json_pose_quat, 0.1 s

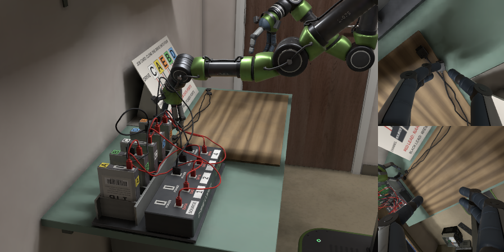R 471 -120 269, 27 27 -92, -52 -77 -38, 70, tips 0 -44 145, 12 43 146, -12 43 146. L 736 168 62, 0 6 -100, 79 -61 -4, 20, tips 0 22 145, 12 -8 146, -12 -22 147. Base. Camera 318 1442 690, 24 -87 -43, -97 -26 -2
{"right": {"position": [0.471, -0.120, 0.269], "rotation": [0.173, -0.936, 0.294, -0.090], "gripper": 0.070, "thumb": [0.000, -0.044, 0.145], "index": [0.012, 0.043, 0.146], "middle": [-0.012, 0.043, 0.146]}, "left": {"position": [0.736, 0.168, 0.062], "rotation": [0.026, -0.897, -0.441, -0.012], "gripper": 0.020, "thumb": [0.000, 0.022, 0.145], "index": [0.012, -0.008, 0.146], "middle": [-0.012, -0.022, 0.147]}, "base": [0.000, 0.000, 0.000]}

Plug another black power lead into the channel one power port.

{"left": {"position": [0.734, 0.167, 0.039], "rotation": [0.029, -0.898, -0.438, -0.010], "thumb": [0.000, 0.023, 0.145], "index": [0.012, -0.008, 0.147], "middle": [-0.012, -0.021, 0.147]}}
